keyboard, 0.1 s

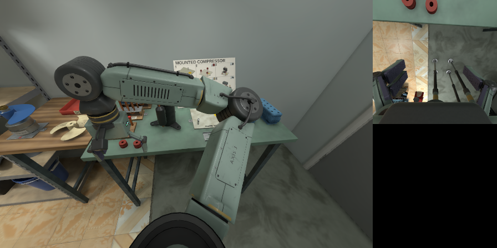R -201 339 244, 0 100 0, 99 0 16, 120. Base. Head -9 41. Camera 479, 0 66 75, 100 0 0

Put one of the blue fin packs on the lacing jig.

> d18 w15
